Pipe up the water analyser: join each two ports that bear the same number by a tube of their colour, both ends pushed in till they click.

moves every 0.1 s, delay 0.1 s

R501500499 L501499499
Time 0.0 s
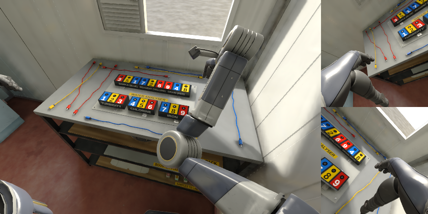C547 R545588359500600500509500600096t515488623i521606624m504606625r487607622l472604602e512588289 L368582331500600500491500400096t515512623i521394624m504394625r487393622l472396602e377582250

B502502501
B508508505
B516517509
B524526514
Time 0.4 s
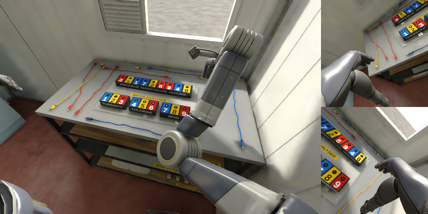C547 R545588360500600500509500600096t515488623i521606624m504606625r487607622l472604602e511588289 L368582332500600500491500400096t515512623i521394624m504394625r487393622l472396602e377582251

B531533518
B537539521
B540543523
B542546524
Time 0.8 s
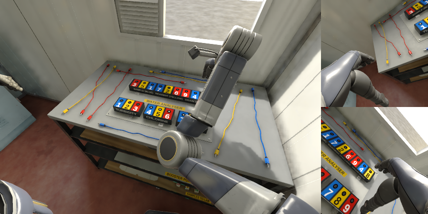C547 R545588360500600500509500600096t515488623i521606624m504606625r487607622l472604602e514588286 L368583332500600500491500400096t515512623i521394624m504394625r487393622l472396602e379582249

R501498497 B543547525
B543546525
B541544524
B538541522
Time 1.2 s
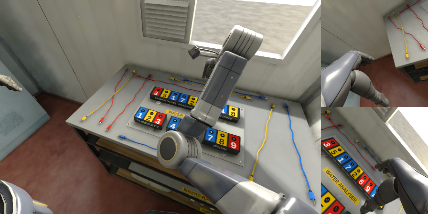C547 R545588359501600500509500600096t515488623i521606624m504606625r487607622l472604602e515588286 L368583331500600500491500400096t515512623i521394624m504394625r487393622l472396602e380582249

B534536519
B528529516
B520521512
B512513508
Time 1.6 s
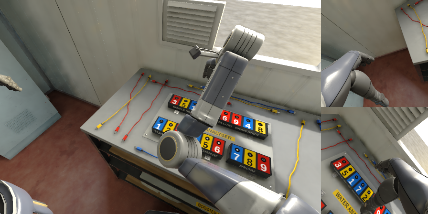C547 R546588359501600500509500600096t515488623i521606624m504606625r487607622l472604602e514588287 L369583331501600500491500400096t515512623i521394624m504394625r487393622l472396602e379582248

B505505503
hold
hold
hold
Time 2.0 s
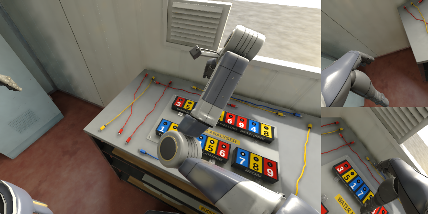C547 R546588359500600500509500600096t515488623i521606624m504606625r487607622l472604602e512588289 L369582331500600500491500400096t515512623i521394624m504394625r487393622l472396602e377582250

hold
hold
hold
hold
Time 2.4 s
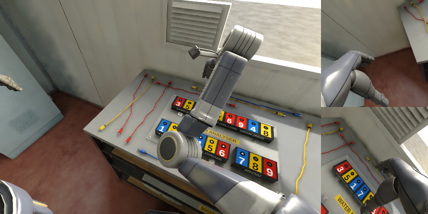C547 R545588359501600500509500600096t515488623i521606624m504606625r487607622l472604602e512588289 L368583331500600500491500400096t515512623i521394624m504394625r487393622l472396602e377582250

hold
hold
hold
Li499500500m500507500r500502500
Li497500500m500533494r500520501l501508504
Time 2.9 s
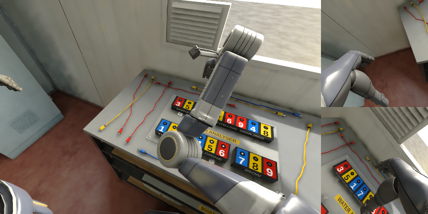C547 R545588359500600500509500600096t515488623i521606624m504606625r487607622l472604602e512588289 L368582331500600500491500400096t515512623i521394624m504394625r487393622l472396602e377582250

Li495500500m501555473r501552487l503537506
Li495500500m502551457r502562458l507561486
Lm502528460r502542447l506554460
Lm501509478r502515460l505527455
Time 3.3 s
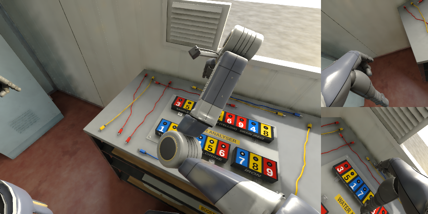C547 R545588359500600500509500600096t515488623i521606624m504606625r487607622l472604602e512588289 L368582331500600500491500400080t515512623i517395624m504440610r488432617l473420609e377582250

Lm501503492r501502486l501504473
Lm500501495r500500498l500500491
Lm500500496r500500498
Lr500500498l500500498
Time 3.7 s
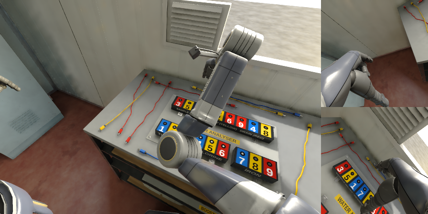C547 R545588359500600500509500600096t515488623i521606624m504606625r487607622l472604602e512588289 L368582331500600500491500400072t515512623i515395624m506457577r490460569l479461563e377582250

Lr500500498
Rm500497500 Lr500500498l500500498
Ri498500500m500480498r500487501l500497502 Ll500500498
Ri496500500m501453483r500460494l502476507
Ri495500500m502444459r502439468l506444494
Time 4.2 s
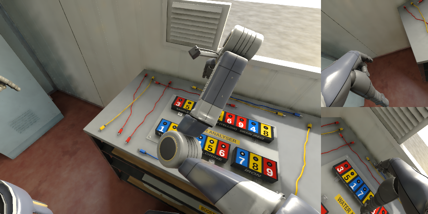C547 R545588359500600500509500600096t515488623i521606624m504600625r487604622l472604603e512588289 L368582331500600500491500400072t515512623i515395624m506457575r490460566l479461561e377582250

Rm502460454r503449451l507439465
Ri498500500m501484467r502475453l504462454
Rm501497486r501495474l501490464
Rl500501488
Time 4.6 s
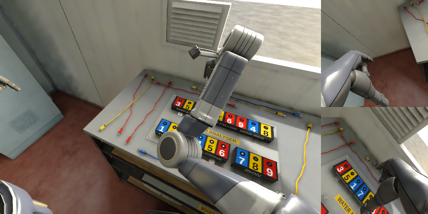C547 R545588359500600500509500600071t515488623i516604624m506544579r490540576l479538575e512588289 L368582331500600500491500400072t515512623i515395624m506457575r490460566l478461560e377582250

Rr500500497l501500498
Rl501500498
Rl501500498
R501499499
R501497500501500500500l500501499
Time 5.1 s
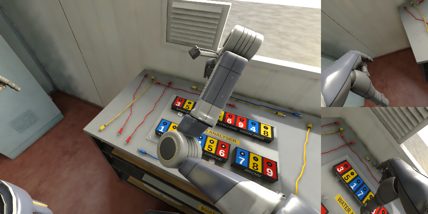C547 R545588359500600500509500600072t515488623i516605624m506543575r490540566l479538561e512588289 L368582331500600500491500400072t515512623i515395624m506457575r490460566l478461560e377582250

R503492502503500500500e504500503
R504486505505499500500e509500506
R505481508506499501500e512499509
R506476510508499501500e514498510
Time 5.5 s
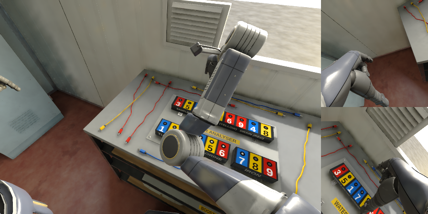C547 R546584362500600505508495600072t515488623i516605624m506543575r490540566l479539560e514588290 L368583331500600500491500400072t515512623i515395624m506457575r490460566l478461560e377582250

R508471510510498500500e519499512
R508466510511498499500e523499513
R507464510512497499500e527498514
R507462510512496499500e531498514
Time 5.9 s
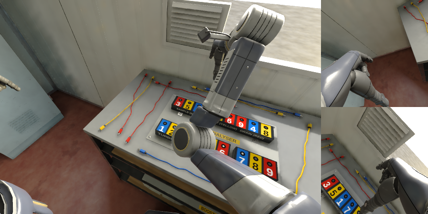C547 R549572366501598517506483598072t515488623i516605624m506543575r490540566l479539560e522587296 L368582331500600500491500400072t515512623i515395624m506457575r490460566l478461560e377582250

R506463508512495497500e535498513
R505465505511494496500e538497512
R504468503509493495500e541498510
R502472502508492495500e546496508
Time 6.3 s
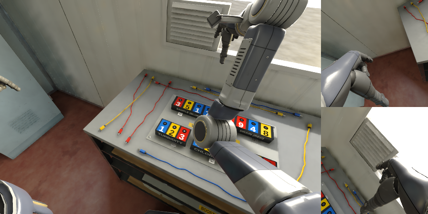C547 R551554371504593536496464593072t515488623i516605624m506543575r490540566l479539560e537586301 L368582331500600500491500400072t515512623i515395624m506457575r490460566l478461560e377582250

R500477501507490495500e549495505
R498481499507488495500e549495502
R497486497505487496500e550495498
R496492495503487497500e550494494
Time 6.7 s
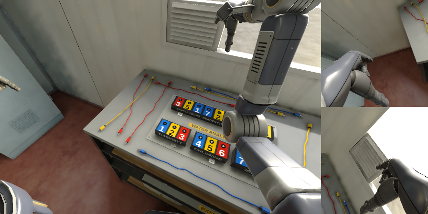C547 R550544373505589546478456587072t515488623i516605624m506543575r490540566l479539560e558583304 L368582331500600500491500400072t515512623i515395624m506457575r490460566l478461560e377582250

R497501492500487498500e549493490
R498509490496487498500e548493487
R500516488493488499500e546492484
R503522486491489501500e543492481
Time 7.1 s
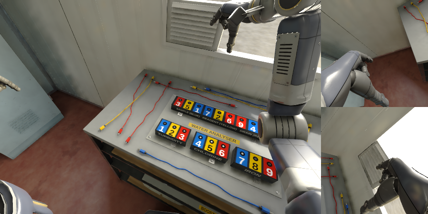C547 R548547369501590544460460583072t515488623i516605624m506543575r490540566l479539560e579579300 L368582331500600500491500400072t515512623i515395624m506457575r490460566l478461560e377582250

R506526483489491502500e542493477
R508529481487493504500e539493475
R510530480486494505500e536491474
R512530479485496506500e532493473
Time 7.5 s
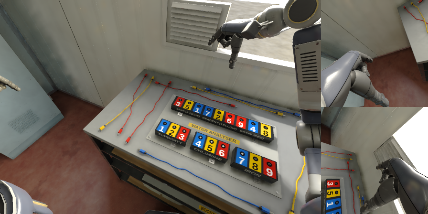C547 R550558363495596529452472583072t515488623i516605624m506543575r490540566l479539560e598576291 L368582331500600500491500400072t515512623i515395624m506457575r490460566l478461560e377582250

R512528478485497507500e527493474
R512525478485498508500e524491475
R512522479486500508500e520492477
R512519480487501507500e517494478
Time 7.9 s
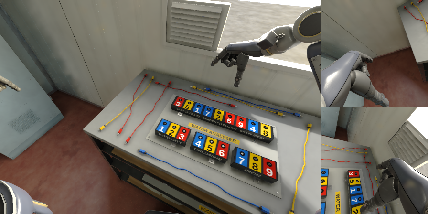C547 R555572352483598504450488586072t515488623i516605624m506543575r490540566l479539560e611573279 L368582331500600500491500400072t515512623i515395624m506457575r490460566l478461560e377582250

R510515482489501507500e514495480
R509512485490502507500e511496483
R507510487492502505500e508497487
R506507490494501504500e505499491
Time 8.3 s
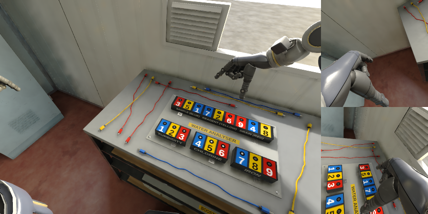C547 R558578345474596490453497588072t515488623i516605624m506543575r490540566l479539560e617571270 L368582331500600500491500400072t515512623i515395624m506457575r490460566l478461560e377582250

R504504494497501503500e503497495
R502501497
R501500498499500500500
hold
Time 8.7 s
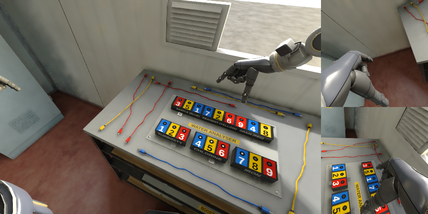C547 R560580342469594485454500589072t515488623i516605624m506543575r490540566l479539560e619570266 L368582331500600500491500400072t515512623i515395624m506457575r490460566l478461560e377582250

hold
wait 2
R500499498
R501499498
R501499498
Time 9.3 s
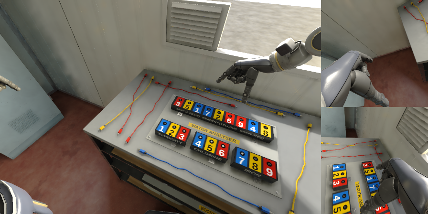C547 R560580342470594484454501589072t515488623i516605624m506543575r490540566l479539560e619570267 L368582331500600500491500400072t515512623i515395624m506457575r490460566l478461560e377582250

hold
hold
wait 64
R504501504502500498500t500508501i500492501 L505499500500501500500t500492502i500514502
R508503510503500496500t500512501i500489501 L512499501500502499500t500488501i500517498
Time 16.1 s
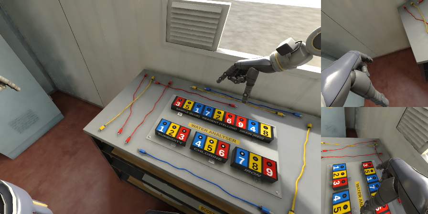C547 R560580342470594484454501589072t515488623i516605624m506543575r490540566l479539560e619570266 L368582331500600500491500400072t515512623i515395624m506457575r490460566l478461560e377582250

R514506518504501493500t500512501i500488501 L521500504499504498500t500489501i500515496
R519508526506501491500t500511498i499487492 L528500506499505497500t500490498i500508493
R524510533508502488500t500511491i500486486e495492511 L535500507498506496500t500491494i500504493
R527511538509502486500t501513483i501488483e494491512 L539499507498507496500t500489494i500504499
